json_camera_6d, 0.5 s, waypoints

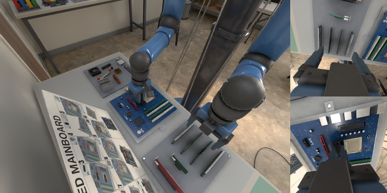R -25 12 651, -3 62 78, 78 -47 40, 15. L 199 130 452, -3 62 78, -62 -63 47, 94. Base. Camera 556, 3 -62 -78
{"right": {"position": [-0.025, 0.012, 0.651], "rotation": [-0.619, -0.626, 0.475, 0.785, -0.473, 0.401], "gripper": 0.015}, "left": {"position": [0.199, 0.130, 0.452], "rotation": [-0.783, 0.474, -0.402, -0.621, -0.625, 0.472], "gripper": 0.094}, "base": [0.000, 0.000, 0.000]}

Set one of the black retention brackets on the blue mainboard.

{"right": {"position": [-0.025, 0.016, 0.656], "rotation": [-0.626, -0.621, 0.471, 0.779, -0.477, 0.406], "gripper": 0.025}, "left": {"position": [0.199, 0.130, 0.452], "rotation": [-0.783, 0.474, -0.403, -0.621, -0.625, 0.472], "gripper": 0.094}, "base": [0.000, 0.000, 0.000]}
